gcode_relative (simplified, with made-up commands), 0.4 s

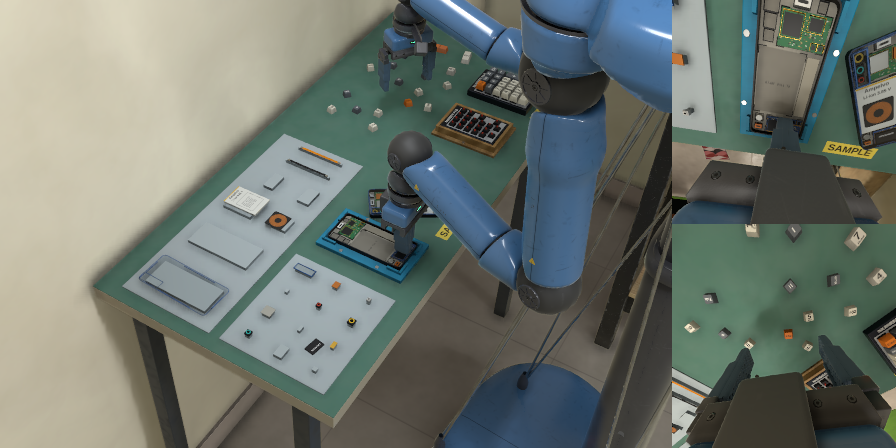R 589 -235 967, 0 0 -100, -50 -87 0, 94. L 335 153 924, 0 0 -100, 8 -100 0, 0. Base. Camera -253 1144 2128, 42 -57 -71, -80 -60 0

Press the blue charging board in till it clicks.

T2 G91 G1 X-0.5 Y0.3 Z-15.7
